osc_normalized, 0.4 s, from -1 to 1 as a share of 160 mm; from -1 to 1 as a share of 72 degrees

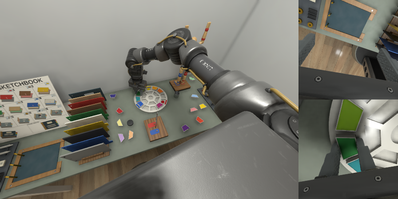R 615 -180 28, 1 0 -100, -71 -71 0, 29. L 456 440 310, 0 0 -100, 0 -100 0, 110. Base. Head -25 53. Camera 117 -31 637, 54 -25 -80, -42 -91 0

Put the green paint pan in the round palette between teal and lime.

[0.000, -0.001, 0.000, 0.002, 0.006, 0.001, 0.20, 0.000, 0.000, 0.000, 0.000, 0.000, 0.000, -1.00, 0.000, 0.000, 0.000, 0.000, 0.000]
